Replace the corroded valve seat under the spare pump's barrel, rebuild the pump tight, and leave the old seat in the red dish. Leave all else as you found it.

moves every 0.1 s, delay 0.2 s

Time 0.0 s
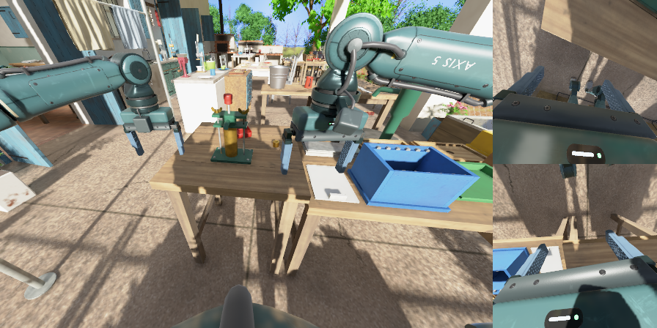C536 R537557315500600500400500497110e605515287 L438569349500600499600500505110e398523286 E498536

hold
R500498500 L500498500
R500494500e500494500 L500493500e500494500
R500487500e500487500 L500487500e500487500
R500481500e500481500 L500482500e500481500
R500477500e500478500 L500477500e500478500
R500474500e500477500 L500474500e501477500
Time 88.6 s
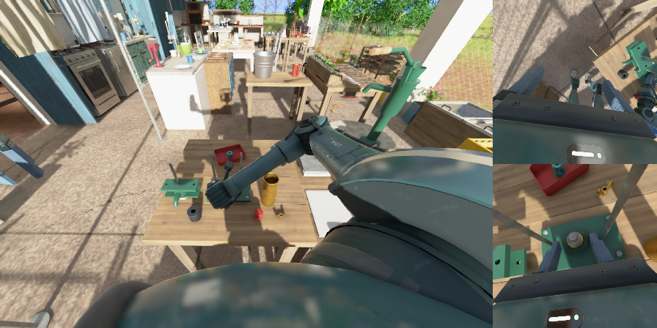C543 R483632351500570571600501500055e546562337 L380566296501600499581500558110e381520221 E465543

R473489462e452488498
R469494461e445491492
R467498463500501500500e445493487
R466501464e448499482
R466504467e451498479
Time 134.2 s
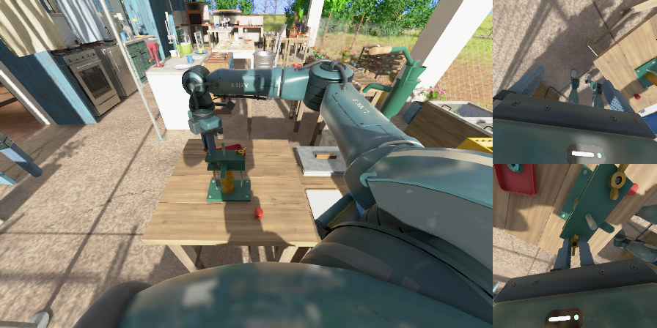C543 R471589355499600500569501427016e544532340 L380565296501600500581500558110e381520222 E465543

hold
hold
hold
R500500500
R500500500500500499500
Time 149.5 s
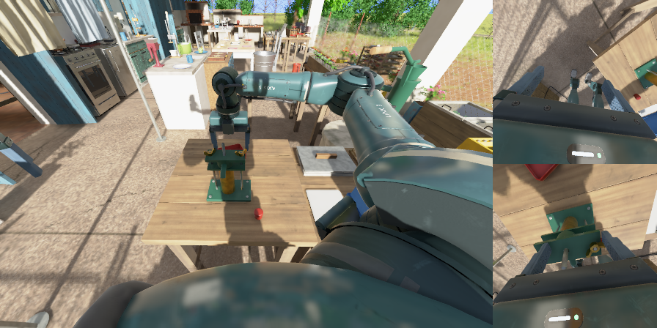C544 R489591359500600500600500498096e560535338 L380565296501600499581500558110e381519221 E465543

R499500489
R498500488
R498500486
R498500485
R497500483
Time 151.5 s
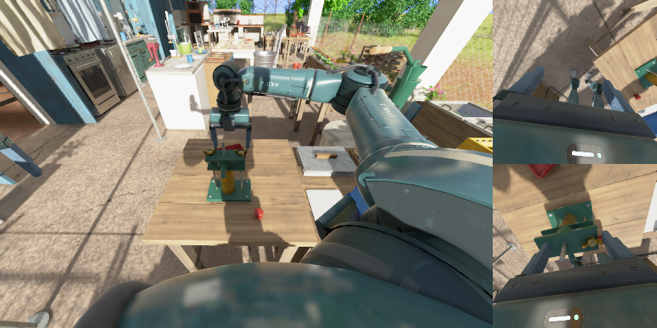C544 R489586358499600499600501499096e562534338 L380565296501600499581500558110e381519221 E465543

R505491464
R508504458
R510515457
R511525461
R513531465
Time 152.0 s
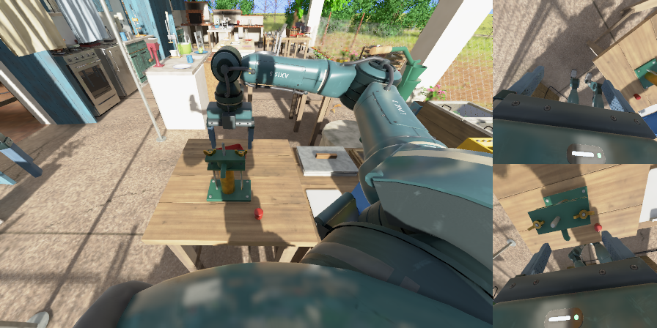C543 R491579344499600500600501499096e566532337 L380565296501600499581500558110e381520221 E465543

R516536471e514509495
R517540478
R518543486
R519545492
R519545497
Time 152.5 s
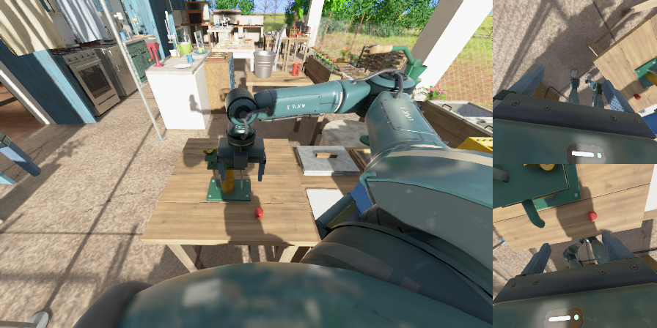C543 R499595326499600500600501499096e574536334 L380564296501600499581500558110e381519221 E465543

R519544501
R518540503
R516534503
R512524500e504504496
R508515498
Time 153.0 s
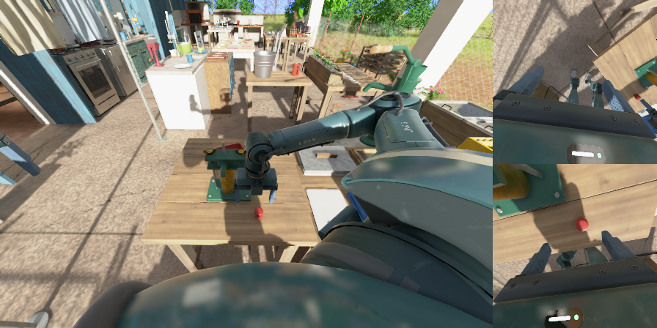C543 R509619324499600499600501500096e582545330 L380564296501600499581500558110e381519221 E465543

R503507499
hold
hold
hold
R500507500500500499460
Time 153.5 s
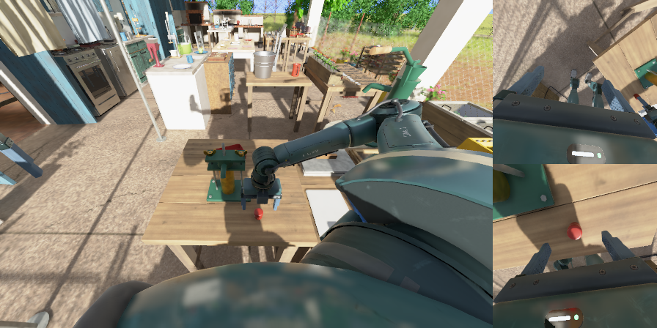C543 R513628324499600499600501500096e584548329 L380566296501600499581500558110e381520221 E465543

R500516501500500499460
R500525501500500500460
R500529501500501500465
R500524500
R500515500
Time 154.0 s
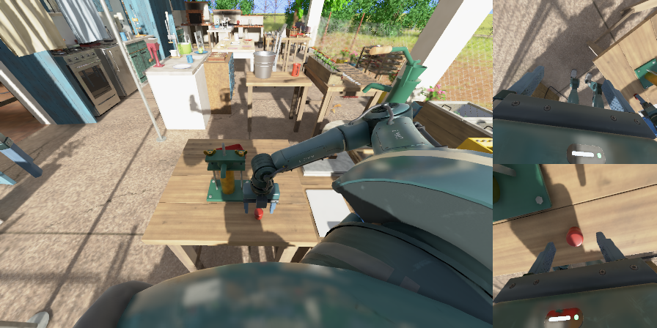C543 R513636324499600499600501500073e582550330 L380566296501600499581500558110e381520221 E465543

R500507500501500500500
hold
hold
hold
R500500500500500500460
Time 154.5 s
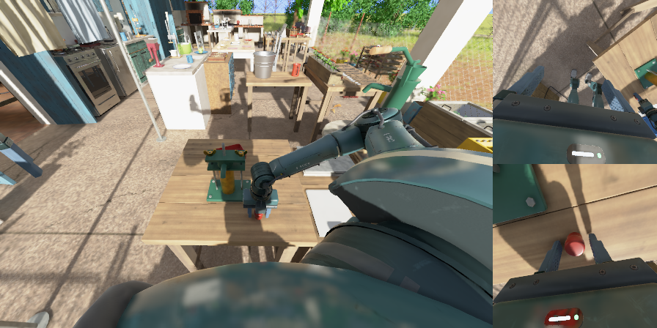C543 R513642324500600500600500499052e580553331 L380566296501600499581500558110e381520221 E465543

R500500500500500500460
R500500500500500500460
R500500500500500500462
hold
hold
R500495500
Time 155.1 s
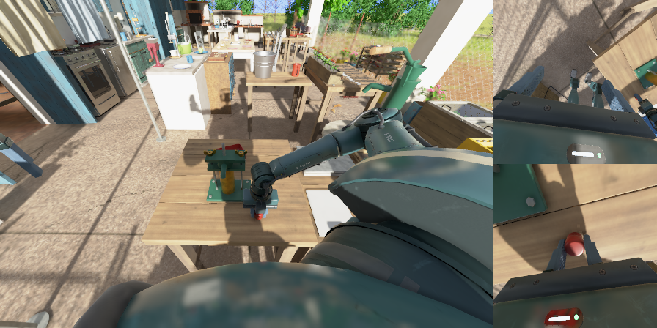C543 R513642324500600500600500499032e580553331 L380566296501600499581500558110e381520221 E465543

R500485500
R498472502
R495458505e507484499
R492450508e504479501
R490449510
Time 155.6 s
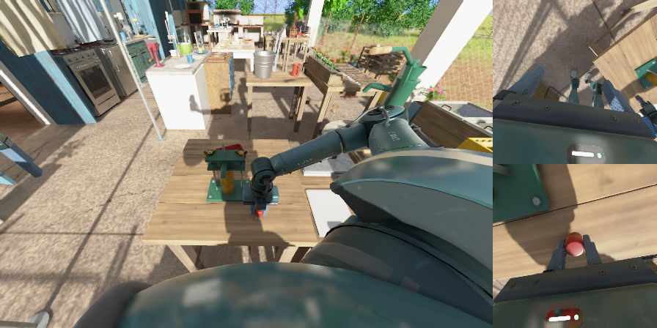C543 R513635325500600500600500499031e581551330 L380566296501600499581500558110e381520221 E465543

R487449512
R485450514
R483451516
R482453518
R480453520
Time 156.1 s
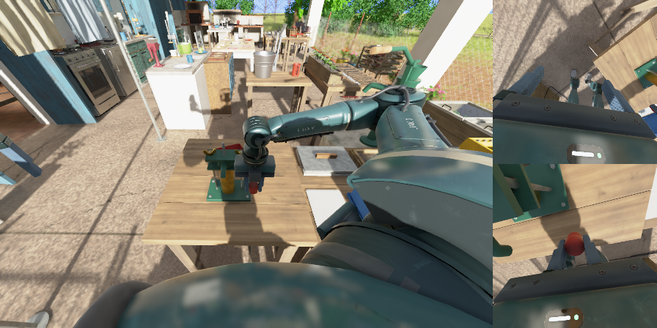C543 R506607331500600500600500499031e581541331 L380565296501600499581500558110e381519221 E465543

R478456521
R476457523e474481508
R474460525e472479507
R474464526500500500500e471483506
R474467525
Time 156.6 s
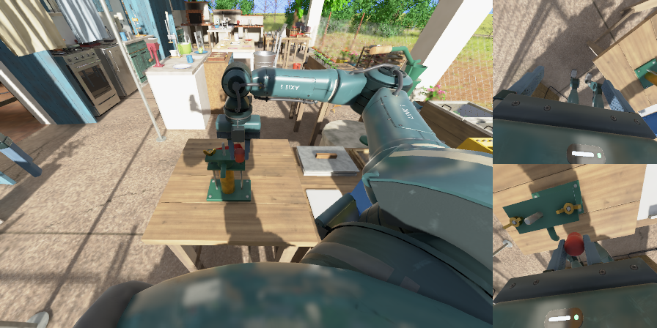C543 R495582342500600499600500499031e569532336 L380565296501600499581500558110e381519221 E465543

R479474520
R486480513
R494489507
hold
hold
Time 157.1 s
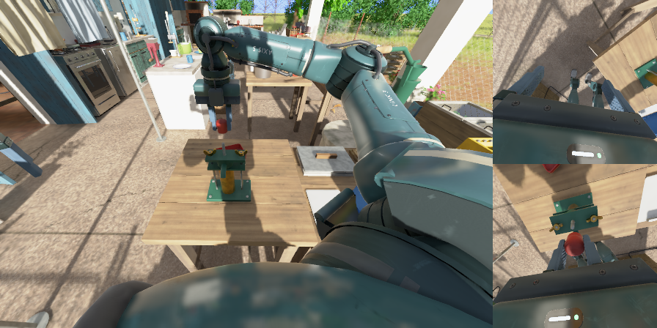C543 R483566353500600499600500499031e555525338 L380565296501600499581500558110e381519221 E465543

hold
R500500500
R500501500
R500507500
R499514501
R500523501
R500528501
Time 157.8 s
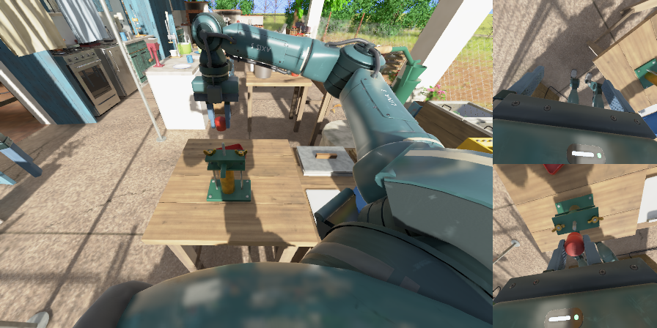C543 R483566354500600500600500499031e554525338 L380565296501600499581500558110e381519221 E465543

R500523500
R500514500
R500506500
hold
hold
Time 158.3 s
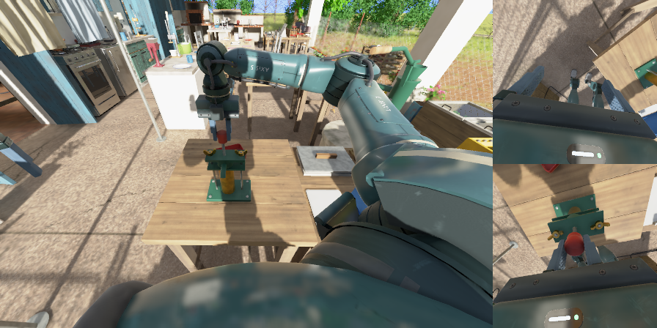C543 R483577354500600500600500499031e555530339 L380565296501600499581500558110e381519221 E465543

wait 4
R500501500
R500503500
R501506500
R501506500
R500506500
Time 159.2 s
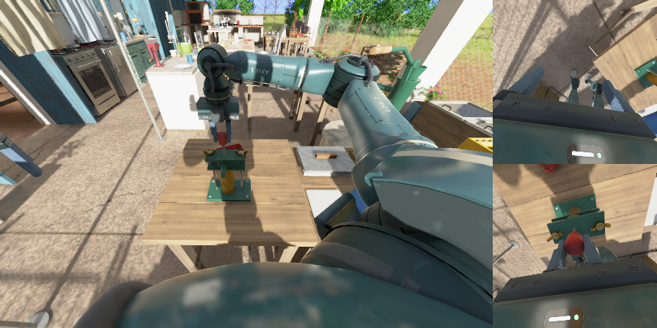C543 R483579355500600500600500499031e555530339 L380565296501600499581500558110e381519221 E465543

R499506500
R500506500
R500505500
R500507500
R500509500
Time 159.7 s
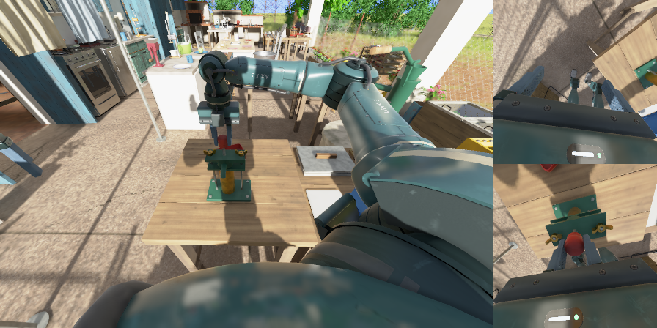C543 R483581355500600500600500499031e556532339 L380565296501600499581500558110e381519221 E465543

R500512500499500500500
R501514500
R501516500
R501518500
R501520500
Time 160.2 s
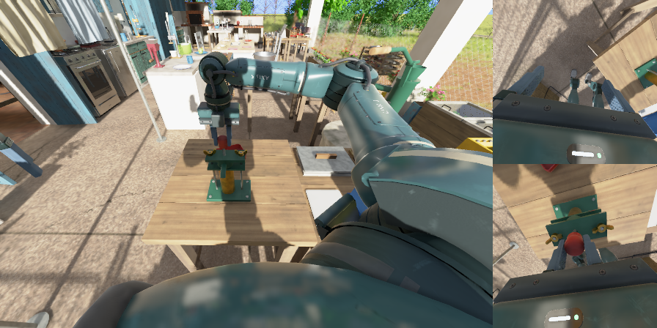C543 R482582355499600500600501499031e556532339 L380565296501600500581500558110e381520222 E465543

R500501502500500500500
R501501501499500499500
hold
hold
hold
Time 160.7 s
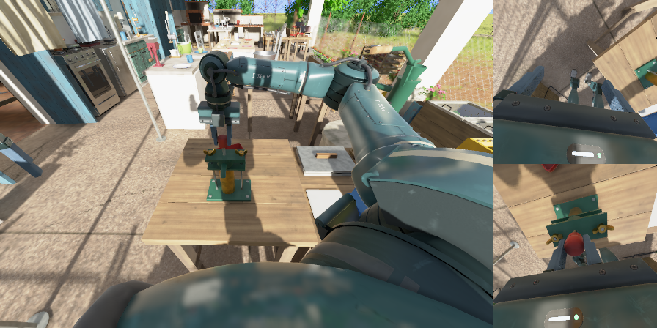C544 R483581355498600500600502499031e556532339 L380565296501600499581500558110e381519221 E465543

hold
R501499500499500499500
R501497500
R501495500
R500493500
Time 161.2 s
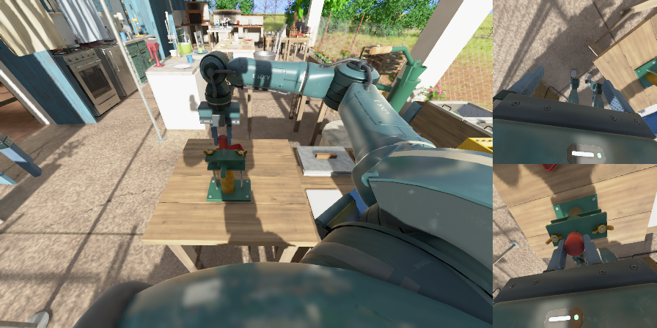C543 R483582355498600499600502499031e556532339 L380565296501600499581500558110e381519221 E465543

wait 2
R501499500500500499500
hold
R501500500
R501504500
R501507500
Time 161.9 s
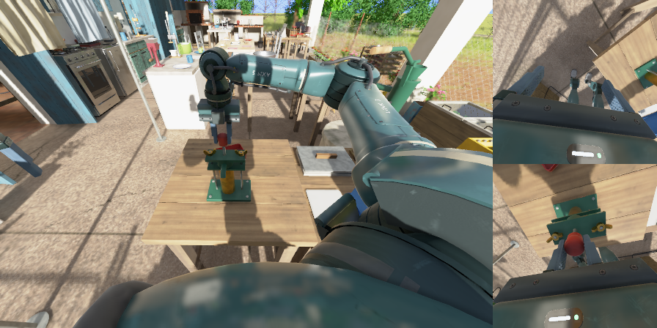C543 R483580355498600499600502499031e556532339 L380565296501600499581500558110e381519221 E465543

R501505500
hold
hold
hold
R500501500500500499539
hold
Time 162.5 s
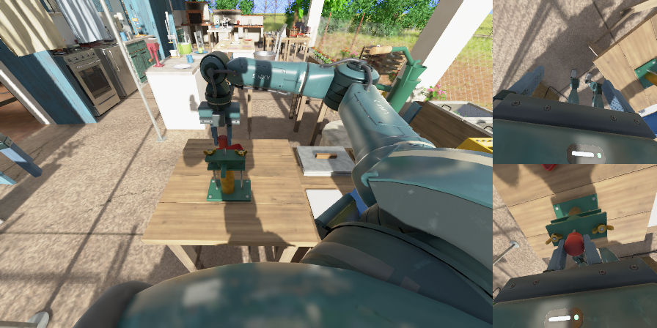C543 R483582355498600499600502499031e556532339 L380565296501600499581500558110e381519221 E465543

R500500500
hold
hold
hold
hold
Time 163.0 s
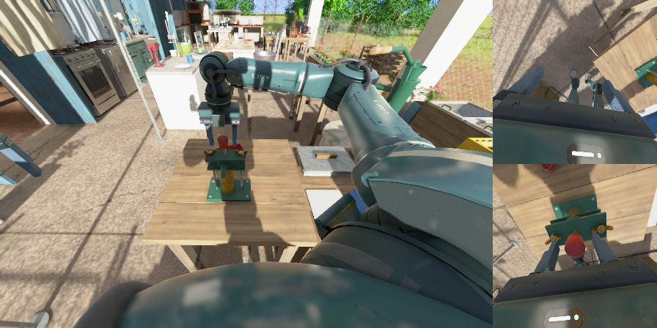C543 R483582355499600499600501499067e556532339 L380565296501600499581500558110e381519221 E465543

hold
R500499500
R500492500
R500482499
R500469496
R502459491500500499500
R504457481
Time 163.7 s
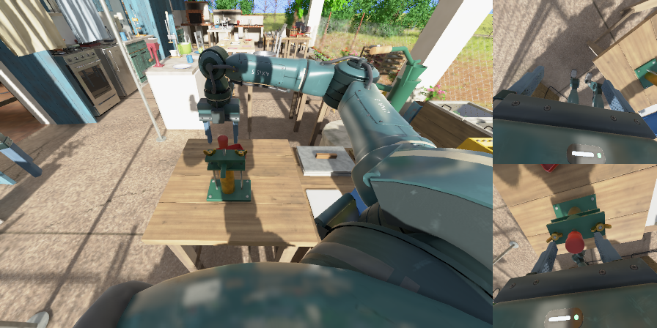C544 R483578355499600499600501499070e556531339 L380565296501600499581500558110e381519221 E465543

R504460473500500499500
R505466471e502479495
R505471473500500499500e503475493
R504479481e503481494
R502487489
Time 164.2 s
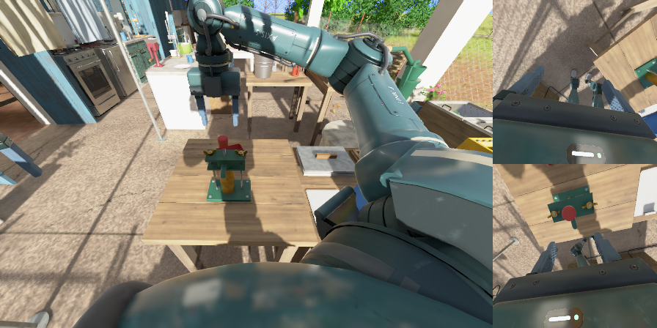C543 R484557344500600500600500498070e556521337 L380565296501600499581500558110e381519221 E465543

R500495495
hold
R500500500
hold
hold
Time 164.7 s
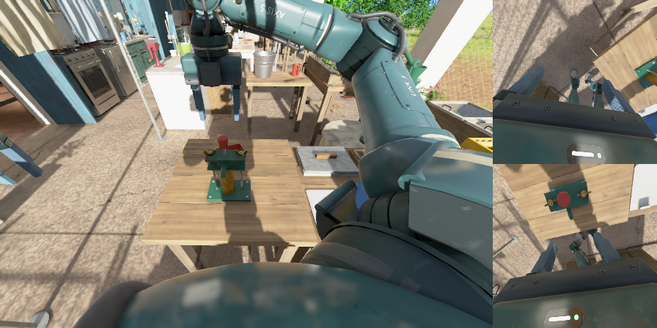C543 R486550338501600500600499498070e557516335 L380565296501600499581500558110e381520221 E465543

hold
hold
hold
hold
hold
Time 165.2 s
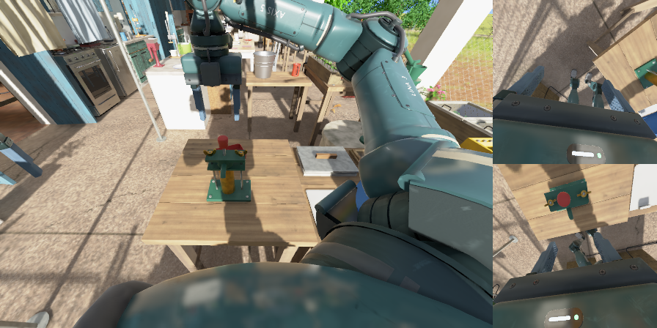C543 R486550338501600499600499498070e557516335 L380565296501600499581500558110e381519221 E465543

hold
